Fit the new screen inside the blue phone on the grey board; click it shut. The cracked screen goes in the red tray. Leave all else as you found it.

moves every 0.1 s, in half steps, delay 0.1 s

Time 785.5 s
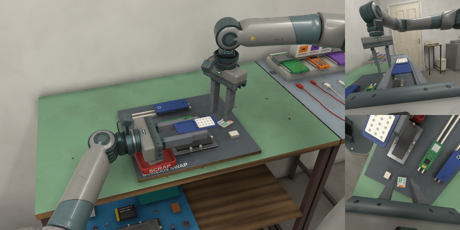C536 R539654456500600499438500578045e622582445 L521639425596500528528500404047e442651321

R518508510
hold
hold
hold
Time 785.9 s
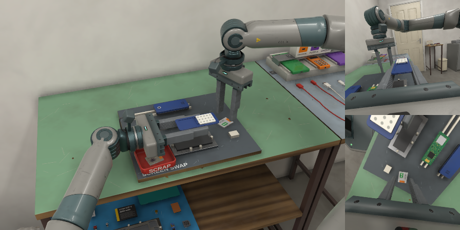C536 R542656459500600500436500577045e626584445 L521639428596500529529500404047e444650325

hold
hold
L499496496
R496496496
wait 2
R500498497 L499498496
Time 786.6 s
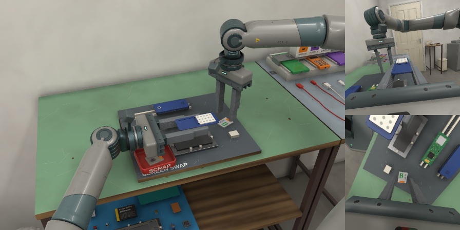C536 R542656459501600500436500577045e626584445 L521639428596500529529500404047e444650325

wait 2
R500514497
R500530497
R500538497500502503500
R500530497
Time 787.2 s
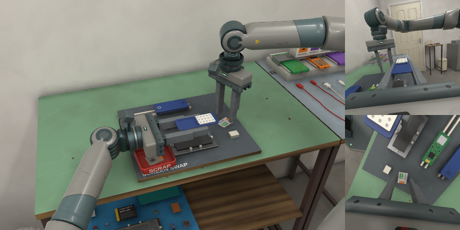C536 R542658459501600500436500577045e625585445 L521639428596500529529500404047e444650324

R500518497
R500510497500500500500
hold
hold
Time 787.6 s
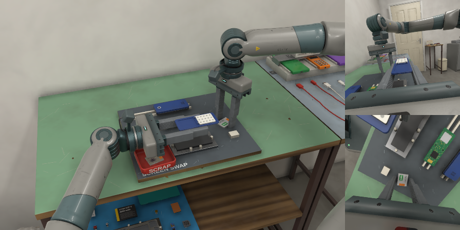C536 R542663459499600500437500578045e626587445 L521639428596500529529500404047e444650324

hold
R500498497500500500485
hold
hold
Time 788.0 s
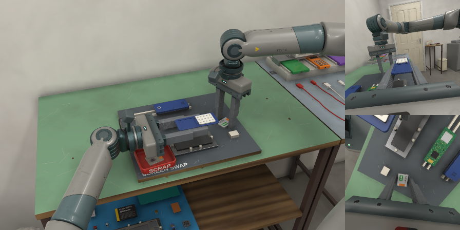C536 R542663459500600499437500578033e626587445 L521639428596500529529500404047e444650324

hold
hold
R500496497501500499496
hold
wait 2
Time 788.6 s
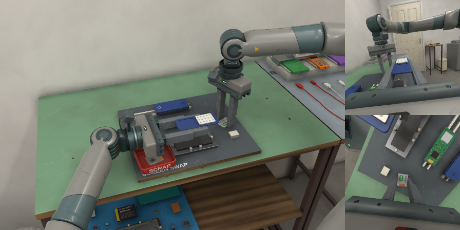C536 R542663459500600500437500578033e626587445 L521639428596500529529500404047e444650324

R500482497
R500464497e499482499
R499440496501504501500e497468497
R496424493500510500500
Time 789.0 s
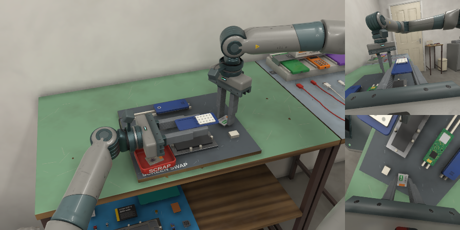C536 R542660459500600500437500578033e626586445 L521639428596500529529500404047e444650324

R489402486499516501500
R479386476499520501500
R465382462501520501500
R451388447501520501500
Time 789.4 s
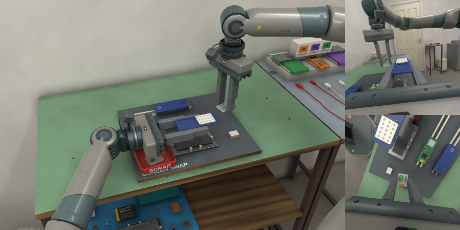C536 R540644457499600500444500583033e625579444 L521639428596500529529500404047e444650324

R437408430501520501500e436446496
R425428419500520500500e426448494
R417454408500520500500
R411474405500520503500
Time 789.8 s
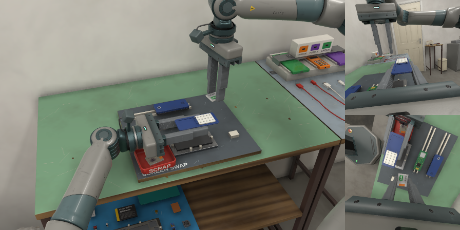C536 R529629446499600501455499589033e617570443 L521639428596500529529500404047e444650324

R411496405500520503500
R417510411500520503500
R431522422500518503500
R445528439501516501500e438500494
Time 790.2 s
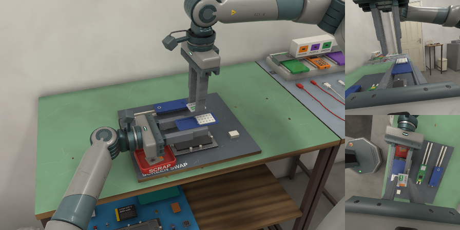C536 R514628431498600501466498594033e602565442 L521639428596500529529500404047e444650324

R468522462e462500496
R485512482500506500500
hold
hold
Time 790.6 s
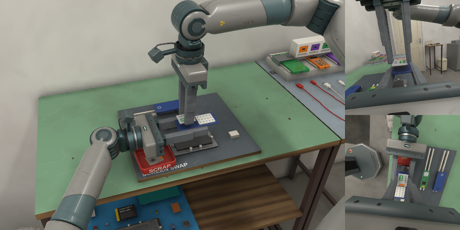C536 R509632424498600502471497596033e594565441 L521639427596500529529500404047e444650324

R501498499
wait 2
R501506499501500504500
R501514499504498507500
R503518497
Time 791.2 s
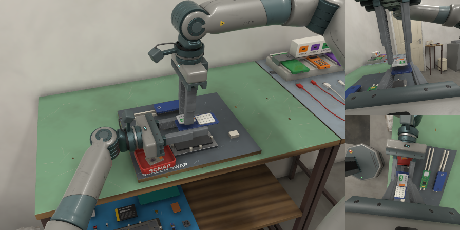C536 R509632424497600502472497596033e594565441 L521639428596500529529500404047e444650324

R501514496
R503506494501500501500
R506502494
R509498492500500500500
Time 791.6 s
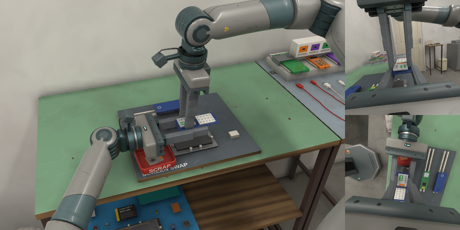C536 R509635424495600503471495596033e595566442 L521639428596500529529500404047e444650324

R510498493497500497500
R506500494496500493500
R504502496492500489500
R500502497
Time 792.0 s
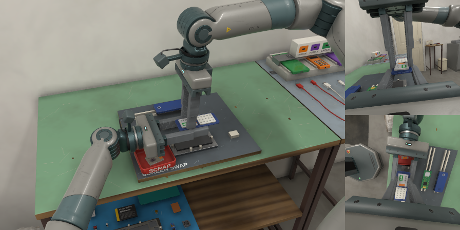C536 R510635424495600503471496596033e596567442 L521639427596500529529500404047e444650324

R496502499
hold
hold
R500498497
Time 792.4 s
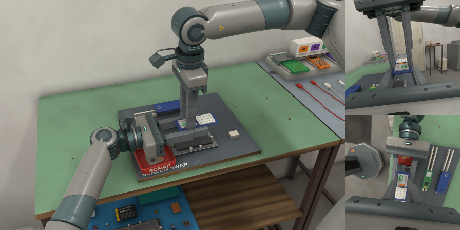C536 R510635424499600500471500596033e593567442 L521639427596500529529500404047e444650324

hold
hold
R500498497500500500514
hold
hold
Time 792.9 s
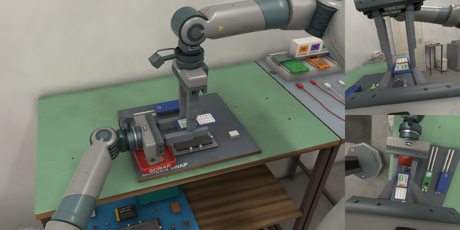C536 R510635424499600500471500596047e593567442 L521639428596500529529500404047e444650324

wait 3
R500484497
R500468500
R497460520
R493464544
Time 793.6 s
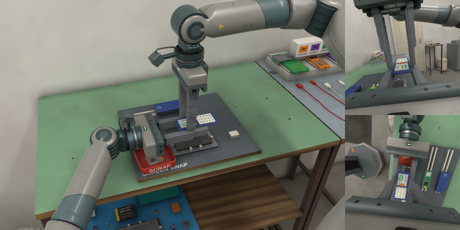C536 R510633424500600500471500596047e593566441 L521639428596500529529500404047e444650324

R490478575
R485492596500500500503
R484510609e483518503
R484528606501500499500
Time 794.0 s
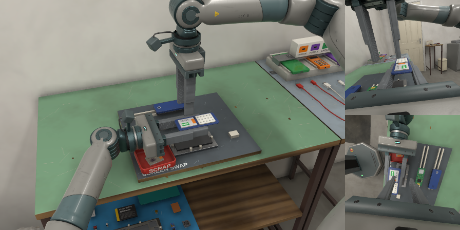C536 R508629435499600499471501596050e593566441 L521639427596500529529500404047e444650324

R485552596
R488572582503500500504
R491588562
R494596542
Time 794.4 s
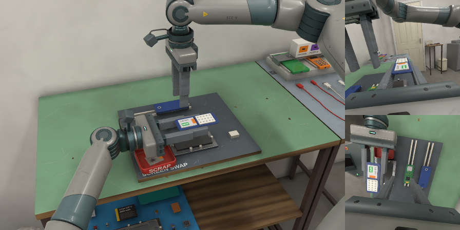C536 R505636452500600499471501596054e590571442 L521639428596500529529500404047e444650324

R496588524
R497572511
R500546503
R500522500500500500503
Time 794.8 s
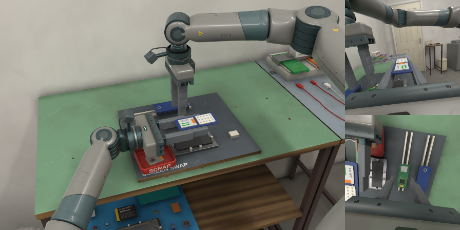C536 R504652458500600499471501596054e589580444 L521639428596500529529500404047e444650324

hold
hold
hold
hold
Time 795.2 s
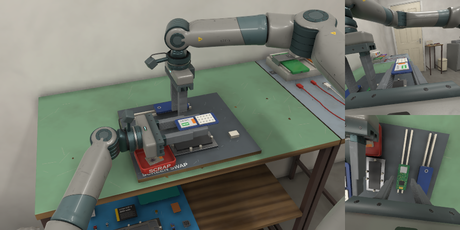C536 R504655458500600499471501596057e588581444 L521639428596500529529500404047e444650324

hold
R501514496
R501530496
R501538496503502500500
R500532497
R500518497
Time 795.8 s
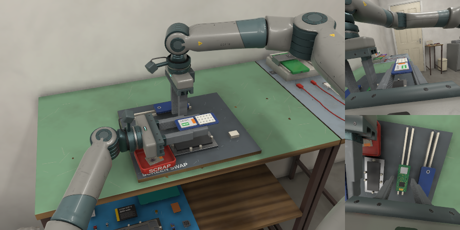C536 R505659458500600500471500596057e588584444 L521639428596500529529500404047e444650324

R500510497500500500500
hold
hold
hold
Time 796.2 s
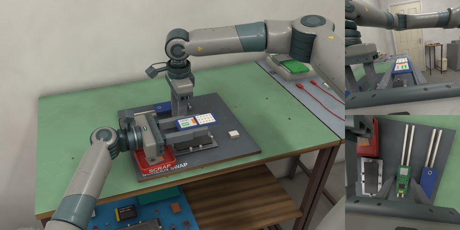C536 R505662458500600500472500596057e588585444 L521639428596500529529500404047e444650324

R500498497500500500481
hold
hold
hold
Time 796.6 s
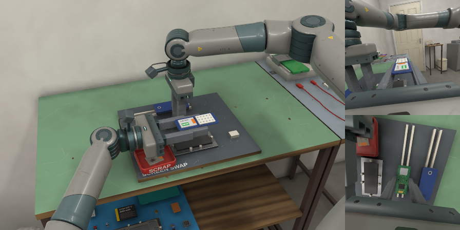C536 R504662458500600500472500596041e588585444 L521639428596500529529500404047e444650324

hold
R501498499500500500496
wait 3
R500482497
R500464497
R501442496e496470496
R503426492e497462494
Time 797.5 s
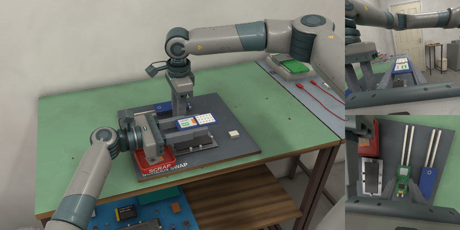C536 R504660458500600500472500596041e588584444 L521639428596500529529500404047e444650324

R504408484e500450492
R509396472
R516392453
R521398436
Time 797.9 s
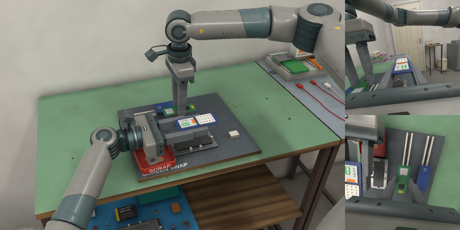C536 R505646456500600500472500596041e590576443 L521639428596500529529500404047e444650324

R529416415
R534438404
R537464395
R537484395
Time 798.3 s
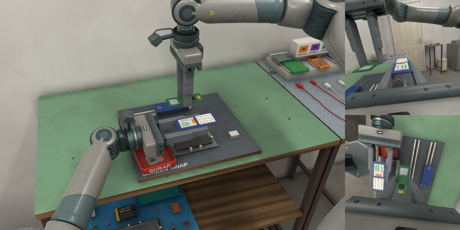C536 R509631444500600501472499596041e595568442 L521639427596500529529500404047e444650324

R533502408e517492500
R527512425e513498501
R517512452e504502501
Re501504501
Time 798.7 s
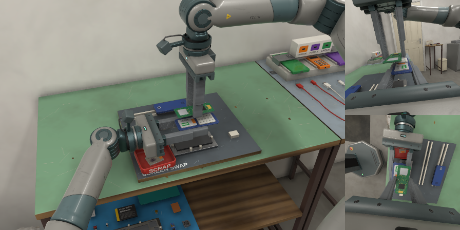C536 R515630429500600501472499596041e599565442 L521639428596500529529500404047e444650324

R503502492
R500500497
R500498497500498500500
R500498497
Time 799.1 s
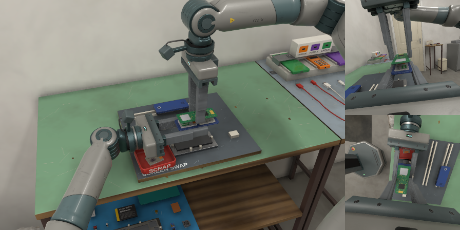C536 R516631426500600500472500596041e599565442 L521639428596500529529500404047e444650324

hold
hold
R501508499
R501516499
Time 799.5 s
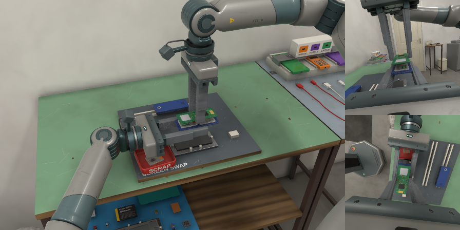C536 R516631426500600500471500596041e599565442 L521639428596500529529500404047e444650324

R500520497
R500514497
R500508497
R500506497
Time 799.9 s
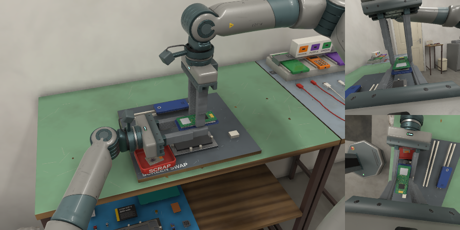C536 R516634426500600500471500596041e599567442 L521639428596500529529500404047e444650324

hold
hold
hold
R500498497500502500514
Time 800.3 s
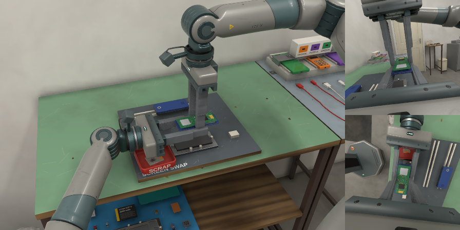C536 R516635426500600500471500596041e599568442 L521639428596500529529500404047e444650324

hold
hold
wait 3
R500482497
R499468501
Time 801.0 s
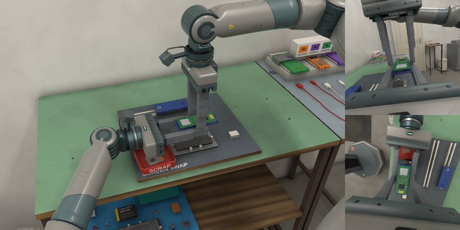C536 R516635426500600500472500596055e599568442 L521639428596500529529500404047e444650324

R493462521
R486468545
R474482576
R466492599500498500503e470508498
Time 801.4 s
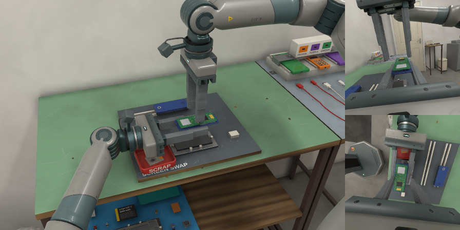C536 R515630429500600500472500596055e599566442 L521639427596500529529500404047e444650324

R461504612
R461510614
R461518614
R463526613
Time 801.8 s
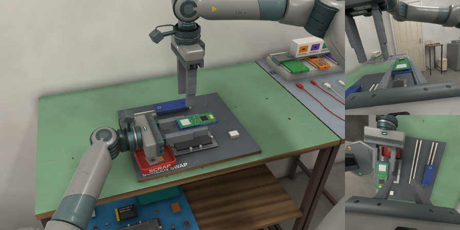C536 R509630447500600499471501596058e594568442 L521639428596500529529500404047e444650324

R463540610
R464550606504500501504
R467566592
R474576576
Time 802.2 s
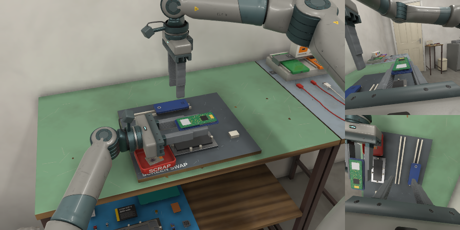C536 R502636466500600498471502596062e584573441 L521639428596500529529500404047e444650324

R483578551
R490570530
R497546511
R500522503
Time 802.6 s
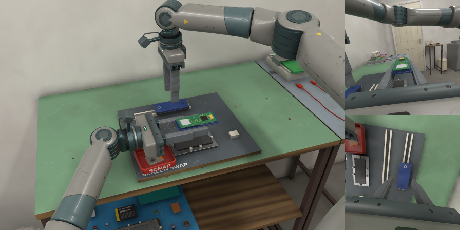C536 R499649477500600499471501596062e577581441 L521639428596500529529500404047e444650324

hold
hold
R500498497500500500500
hold
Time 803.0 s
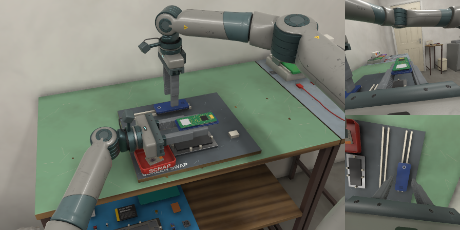C536 R499652477500600500471500596062e577583441 L521639428596500529529500404047e444650324

hold
hold
R500514497
R500530497
R500536497
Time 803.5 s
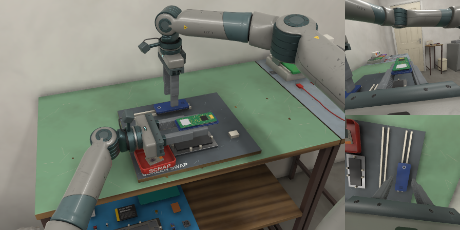C536 R499652477500600500471500596062e576583441 L521639428596500529529500404047e444650324

R501530496
R501518496
R501510496
hold
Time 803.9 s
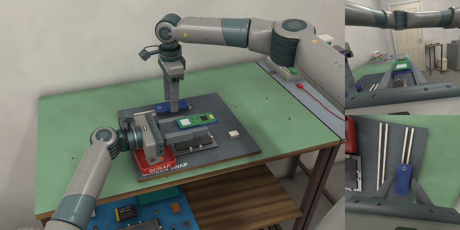C536 R499658477500600500471500596062e576586441 L521639428596500529529500404047e444650324

hold
hold
R500498497500500500460
R500498497500500500460
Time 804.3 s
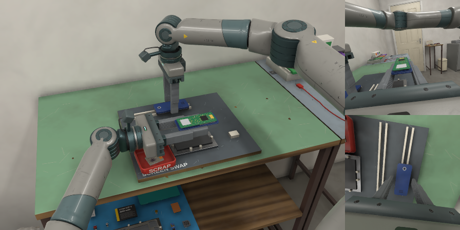C536 R499659477500600500471500596062e576587441 L521639428596500529529500404047e444650324

R500498497500500500460
R500496497500500500490
R500496497500500500490
R500496497500500500490
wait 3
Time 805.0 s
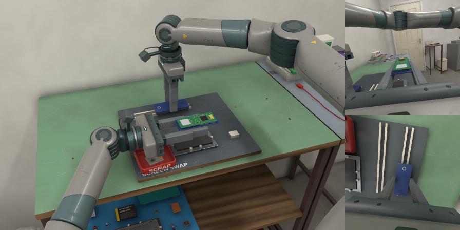C536 R498659477500600500471500596047e576587441 L521639428596500529529500404047e444650324

hold
R503482497
R501466496
R503442492
R506426483e500456494
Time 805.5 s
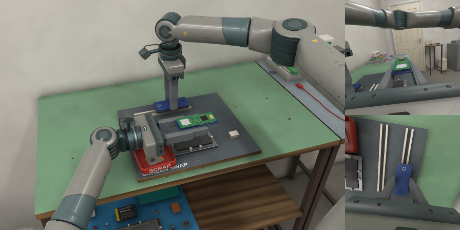C536 R499656477500600500471500596047e576586441 L521639428596500529529500404047e444650324

R513412465e514448497
R520404444
R527410419
R534420404
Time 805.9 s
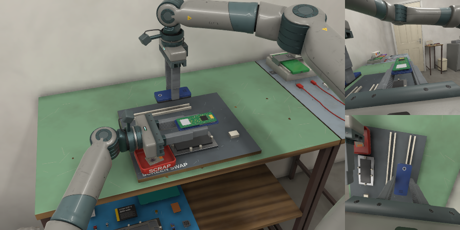C536 R501642471500600500471500596047e580577441 L521639428596500529529500404047e444650324

R537434393
R540444384
R541456380
R541464377
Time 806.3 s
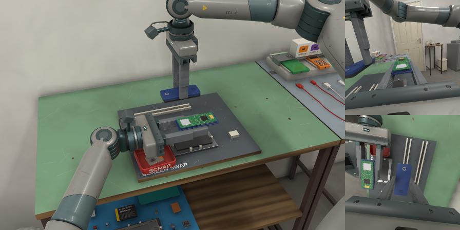C536 R507631454499600501471499596047e590569442 L521639428596500529529500404047e444650324

R540474379e534474497
R540484384
R533494400
R527504419
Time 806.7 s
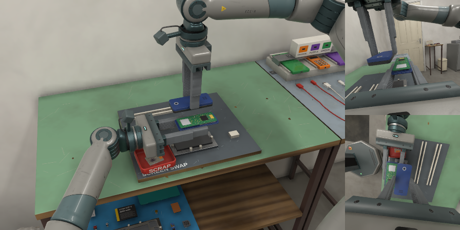C536 R513627434500600501471499596047e598565441 L521639428596500529529500404047e444650324

R517506449
hold
hold
hold
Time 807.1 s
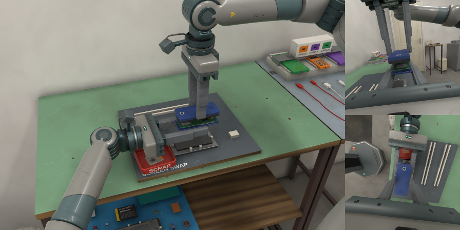C536 R516628426500600500471500596047e600564441 L521639428596500529529500404047e444650324

hold
R500510497
R500520497
R500524497
R500520497
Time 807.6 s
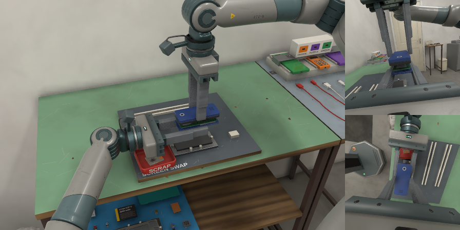C536 R516629426500600500471500596047e600565442 L521639428596500529529500404047e444650324

R500514497
R500512497
hold
hold
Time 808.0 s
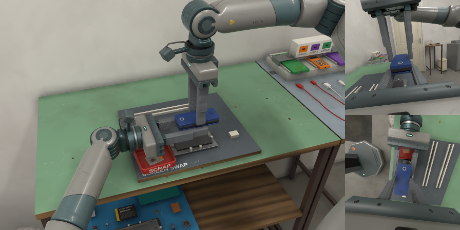C536 R516633426500600500471500596047e600567442 L521639428596500529529500404047e444650324

hold
R500510497
R500520497
R500530497
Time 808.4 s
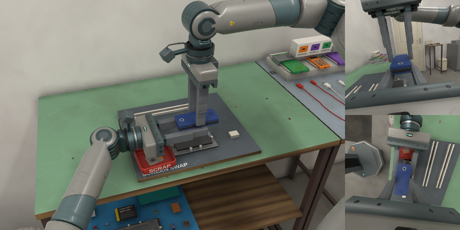C536 R516633426500600500471500596047e600567442 L521640428596500529529499404047e444650324

R503536497
R503534497
R503526497 L503480497
R501510499
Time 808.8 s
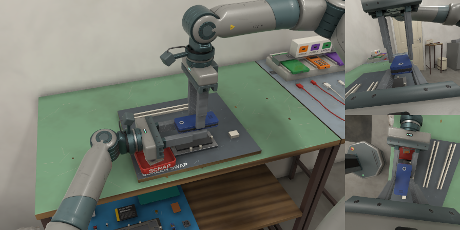C536 R516635426499600499471500596047e600568443 L521642428596501529529499404047e444650324

R501496499e492492497
R501486499
R500482497
R500486497
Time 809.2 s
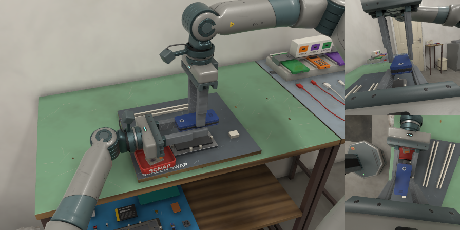C536 R516633426500600500471500596047e600567442 L521639428596500529529499404047e444650324

hold
hold
hold
R500500497 L501500496501500501538
L497500494
